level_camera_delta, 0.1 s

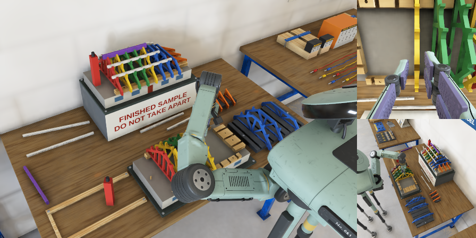R 150 873 862, -1 100 0, -82 0 -57, 24. Base. Camera 1062, 5 68 73, 100 -7 0

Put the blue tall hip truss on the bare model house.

R511472509 B500500500
